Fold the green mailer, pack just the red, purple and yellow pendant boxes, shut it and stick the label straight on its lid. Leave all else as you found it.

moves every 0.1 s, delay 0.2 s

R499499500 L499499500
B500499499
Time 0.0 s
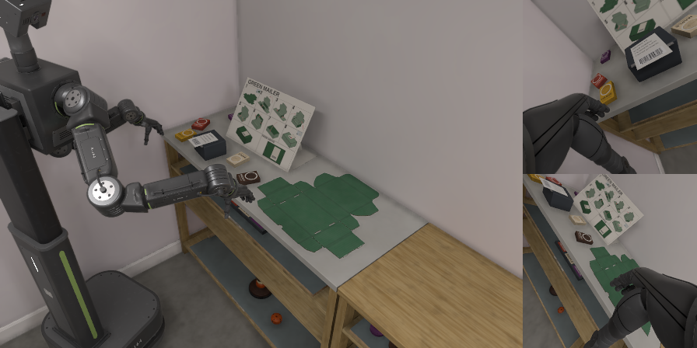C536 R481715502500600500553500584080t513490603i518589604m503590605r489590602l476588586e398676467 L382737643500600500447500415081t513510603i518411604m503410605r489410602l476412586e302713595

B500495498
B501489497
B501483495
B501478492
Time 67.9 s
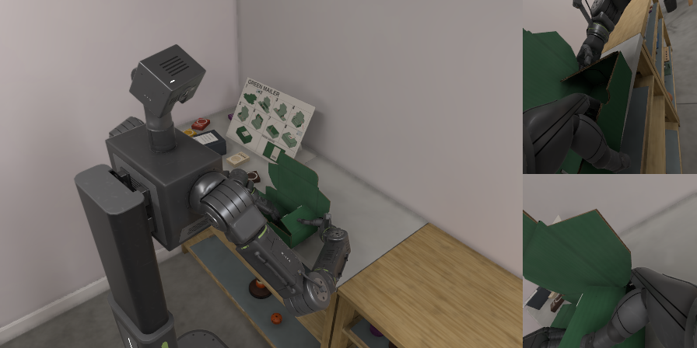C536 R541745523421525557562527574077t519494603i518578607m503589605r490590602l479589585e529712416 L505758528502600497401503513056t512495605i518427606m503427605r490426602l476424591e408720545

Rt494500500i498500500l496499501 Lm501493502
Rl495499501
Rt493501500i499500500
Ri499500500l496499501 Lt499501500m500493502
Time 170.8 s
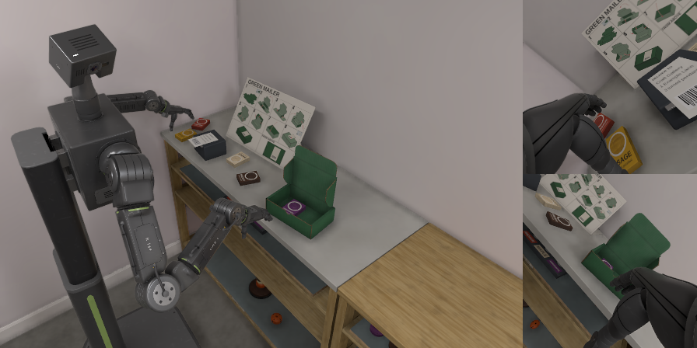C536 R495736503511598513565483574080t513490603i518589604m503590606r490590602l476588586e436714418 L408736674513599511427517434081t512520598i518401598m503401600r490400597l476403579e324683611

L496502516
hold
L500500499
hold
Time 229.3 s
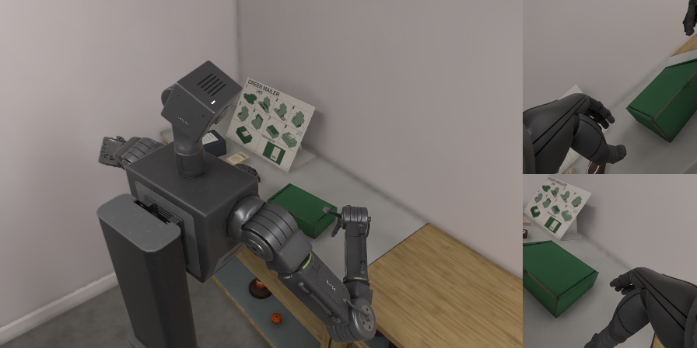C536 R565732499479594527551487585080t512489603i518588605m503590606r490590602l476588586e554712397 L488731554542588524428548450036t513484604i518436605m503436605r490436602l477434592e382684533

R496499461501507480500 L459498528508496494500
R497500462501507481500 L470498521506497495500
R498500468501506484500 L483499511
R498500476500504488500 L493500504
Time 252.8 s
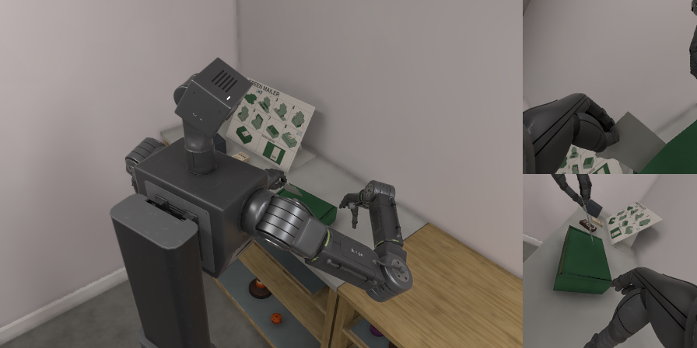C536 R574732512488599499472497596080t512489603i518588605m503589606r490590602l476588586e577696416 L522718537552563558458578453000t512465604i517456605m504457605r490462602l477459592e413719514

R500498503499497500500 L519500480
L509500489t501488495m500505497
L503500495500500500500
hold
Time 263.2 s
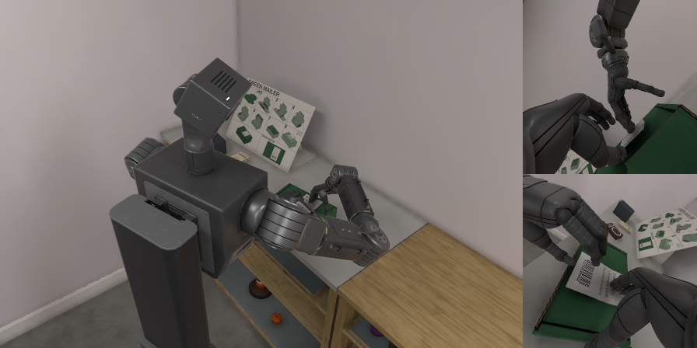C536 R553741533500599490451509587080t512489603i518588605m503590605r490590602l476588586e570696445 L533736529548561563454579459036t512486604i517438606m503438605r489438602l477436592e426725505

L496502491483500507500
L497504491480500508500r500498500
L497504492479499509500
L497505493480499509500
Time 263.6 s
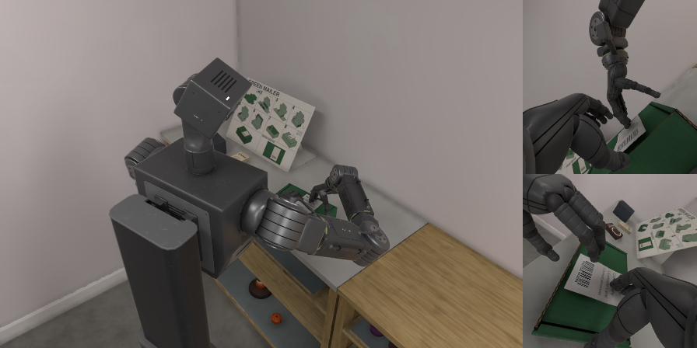C536 R553741533500599490451509587080t512489603i518588605m503590605r490590602l476588586e570696445 L531736525544573553449568448056t512495604i518427606m503427605r489427602l477424591e425725505

L499509497484500507500
L503513501490500504500e506499504
L504517504495500502500
L503517504
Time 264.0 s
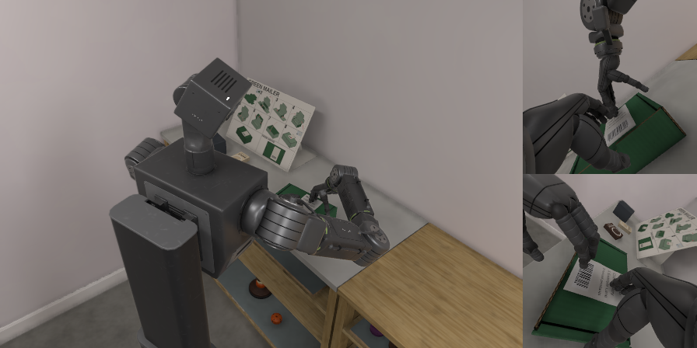C536 R553741533500599490451509587080t512489603i518588605m503590605r490590602l476588586e570696445 L530739523536587535443549434056t512495604i518427606m503426605r489426602l477424591e427725504

Rm499505499 L500516502
L499513501
R495503507 L499509500
R490501518
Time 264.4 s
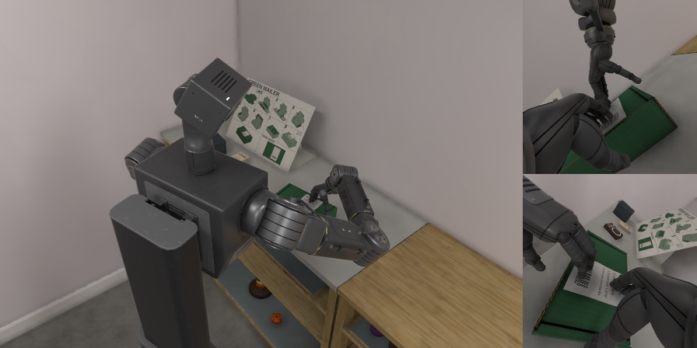C536 R553741533500599490451509587080t512489603i518588605m504590605r490590602l476588586e570696445 L531745524534588532443547433056t512495604i518427606m503426605r489426602l477424591e428725504

R483501519
R477501510 L499501501
R476502494 Lm500501501
R481502480m501501500
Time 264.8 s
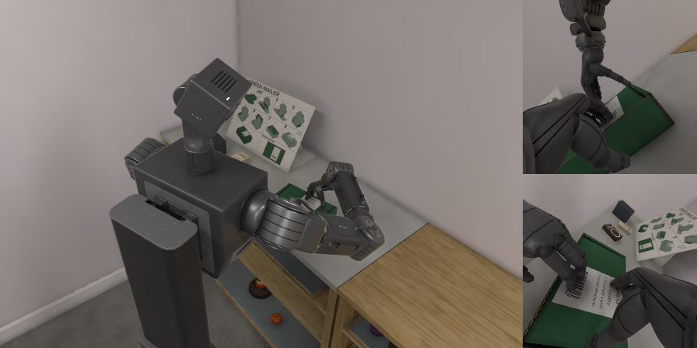C536 R549741538500599489451510586080t512489603i518588605m502592605r490590602l476588586e568696449 L531747524535588533443547433057t512495604i518427606m503426605r489426602l477424591e427725504

R495502473m502499501
R512502472m502496501
R524501477m502495502
R529501483m501494502 Lm499502501
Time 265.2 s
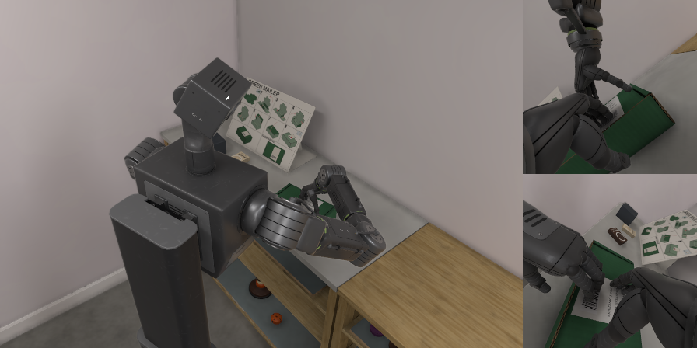C536 R544741532501599489451510587080t512489603i518588605m503596604r490590602l476588586e568698446 L531747524535588533443547433057t512495604i518427606m504425605r489426602l477424591e427725503

R529501497m500493502
R527502512m499492501
R520502517m498492501 L506501495
Rm498494501 L514500487m500503500
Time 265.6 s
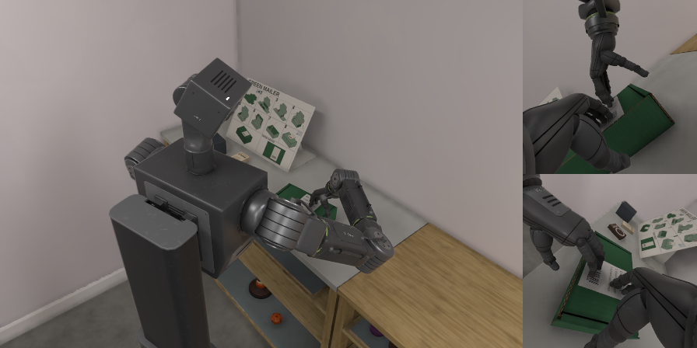C536 R554741528500599489450509586080t512489603i518588605m506593605r490590602l476588586e572697439 L531747524535588533443548433057t512495604i518427606m503425606r489426602l477424591e427725504

L520499490
Rm497498501 L522499502m501504499
Rm496499501 L511499515
L493500522e493495515
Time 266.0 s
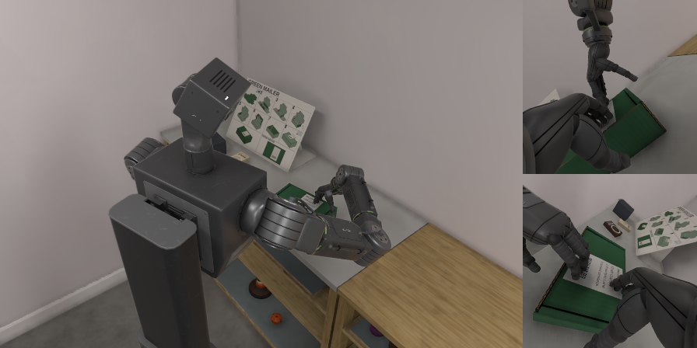C536 R557741532500599489450509586080t512489603i518588605m506587605r490590602l476588586e571696444 L536747521535588533443547433056t512495604i518427606m503426606r489426602l477424591e431726501

Rm496499501 L479500524m501501500e479495517
Rm497500501 L472500524e473495516
L473501512m500501500e474497509
L475501496m499500500
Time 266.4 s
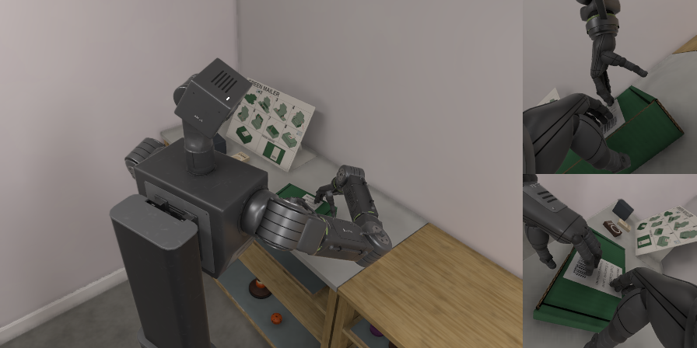C536 R558741532500599490450509586080t512489603i518588605m503587605r490590602l476588586e571696444 L534746528535588532443547433056t512495604i518427606m504428605r489426602l477424591e431725505

Rm498502501 L482501488
hold
R501503499m499502501
Rm499502501 Lm500500501
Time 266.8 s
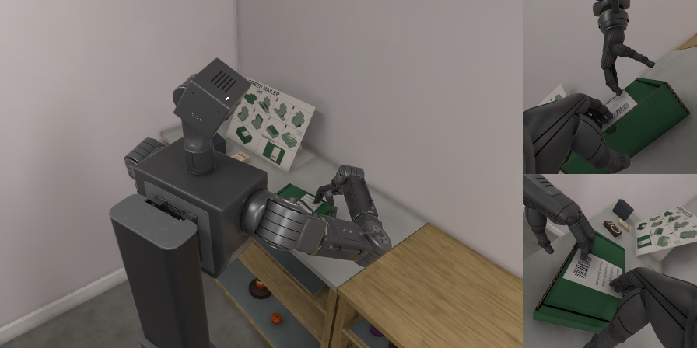C536 R558741532500599490450509586080t512489603i518588605m502588605r490590602l476588586e571696443 L526747528535588532443547433056t512495604i518427606m503427605r489426602l477424591e422724506

Rm499503501
Rm499503500
Rm499504500
Lm501500500
R500497499 L500494500
R500488499m499505499 L499485500t500501500i500498500m501498500r500498500l500499500
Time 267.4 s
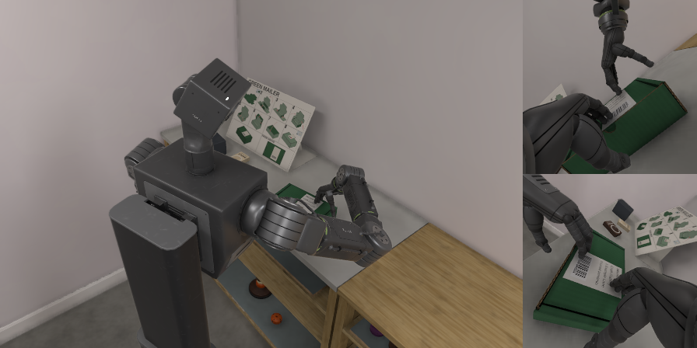C536 R558740532500599490450509586080t512489603i518588605m503588606r490590602l476588586e571696444 L526747527535588533443547433056t512495604i518427606m503427606r489426602l477424591e422724506

R502483497499501500500e507491498 L495479500t500507500i500493500m500492500r500493500l500494498
R504481492501503500500m501500499 L489479499t500512500i500490501m499487500r500487500l500491496
R508483485504508500500m501498500 L478481506500502501500t500514499i500489500m499486500r500486500l500490495
R512486478506513500500 L467483517500503502500i500491498e468485522
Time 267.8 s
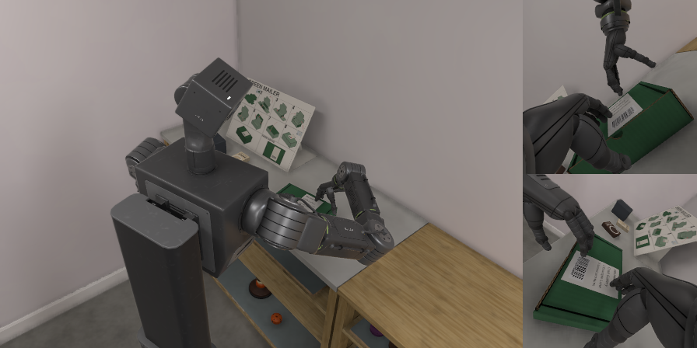C536 R558737531500599489451510587080t512489603i518588605m502592605r490590602l476588586e572695443 L525742528534588532443547433064t512499604i518422606m504422606r489422602l477421590e422724507

R514489474508517500500m501498500 L459484529501505502500m500496499e457476529
R515492472509518501500 L456486537501505502500e452469531
R514492472509519501500 L454487540500505502500l499498499e450464529
R514492472509519501500 L455488540500505503500e451460527
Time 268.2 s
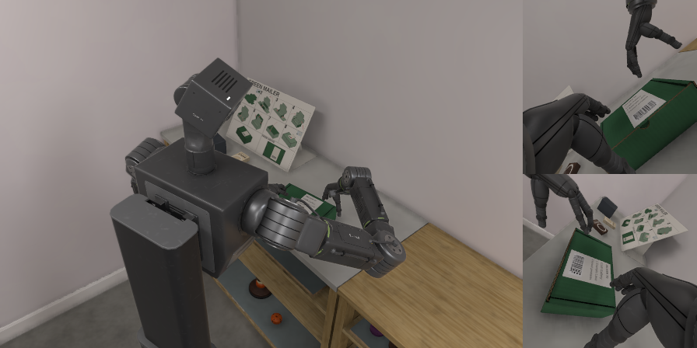C536 R564732523499600498469501595080t512489603i518588605m503590605r490590602l476588586e578694428 L512735536534589531438546436081t512510603i517414605m503411605r489410602l477414587e407717516

R512493475508516500500 L461490534500504503500e459462521
R509495480506512500500 L469492526501503502500
R505497488504507500500 L481495515
L491498507
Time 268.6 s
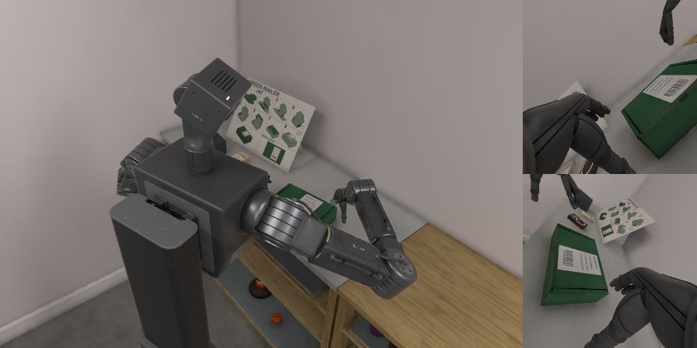C536 R568729515499600508487492599080t512489603i518588605m504589605r490590602l476588586e579693416 L499732548533590529434544439081t512511603i517414605m503411605r489410602l476412586e394706522

hold
L500499500500500500500
hold
hold
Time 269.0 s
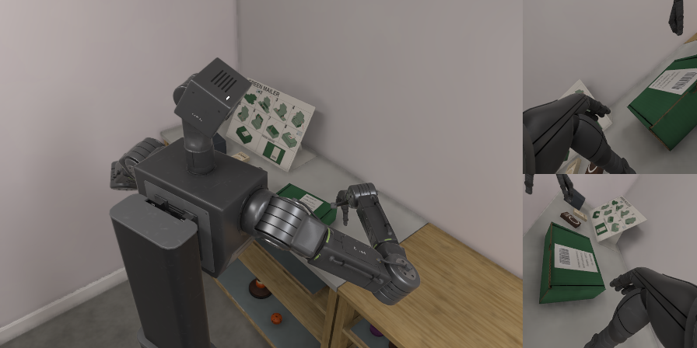C536 R569729513499599511492489599080t512489603i518588605m504589605r490590602l476588586e579692412 L496731551533590529433544440081t512511603i517414605m503411605r489410602l476412586e389701524

L499500499
hold
R500500499
hold
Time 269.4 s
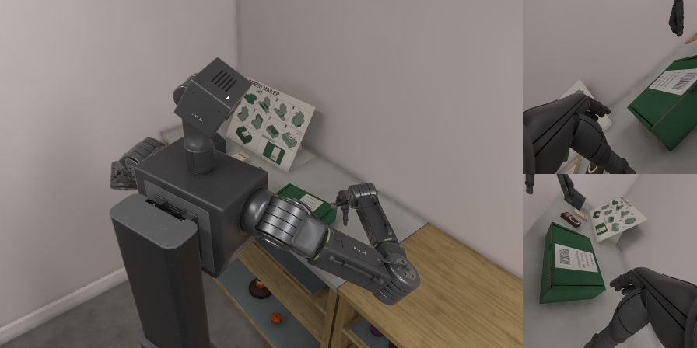C536 R569729513499599511491489599080t512489603i518588605m504589605r490590602l476588586e579692412 L496731551533590529433544440081t512511603i517414605m503411605r489410602l476412586e389701524

hold
hold
hold
hold
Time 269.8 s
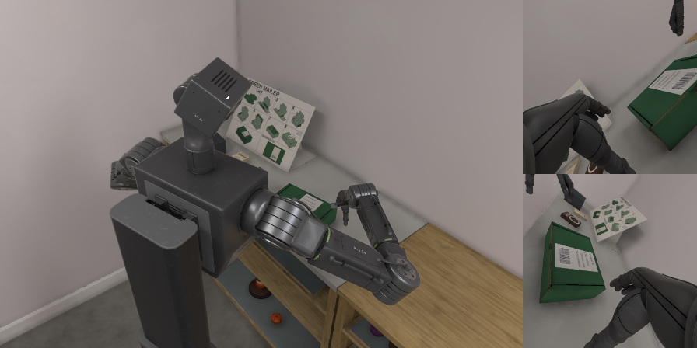C536 R569729513499599511491489599080t512489603i518588605m504589605r490590602l476588586e579692412 L496731551533590529433544440081t512511603i517414605m503411605r489410602l476412586e389701524

hold
hold
hold
hold
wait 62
done
